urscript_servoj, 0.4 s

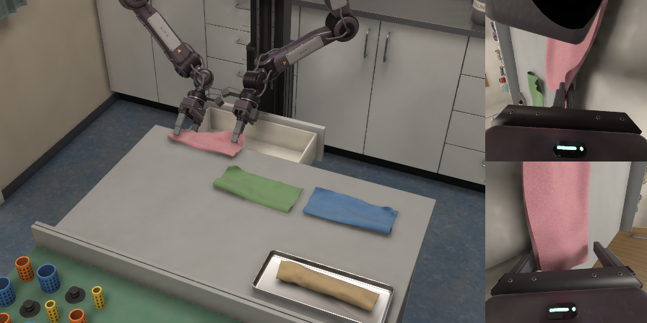R joints 57 20 -135 85 22 -64 23, 455 -80 833, 77 0 -64, 64 -1 77, 108. L joints -12 19 -49 92 40 -27 -70, 426 99 853, 77 0 -63, -63 0 -77, 4. Torso joints 905. Base. Camera 1916 819 2069, -71 -33 -62, -41 91 -1
servoj([0.9916, 0.3443, -2.3635, 1.4784, 0.3802, -1.1255, 0.4065]) # right
rq_move(5) # right
servoj([-0.2094, 0.3345, -0.8476, 1.6055, 0.6907, -0.4733, -1.2238]) # left
rq_move(245) # left
set_torso([0.905])
set_base([0.000, 0.000, 0.0000])

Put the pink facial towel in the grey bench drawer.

servoj([1.0073, 0.3515, -2.3828, 1.5236, 0.4007, -1.1541, 0.3978]) # right
rq_move(52) # right
servoj([-0.2081, 0.3340, -0.8450, 1.6026, 0.6826, -0.4807, -1.2202]) # left
rq_move(255) # left
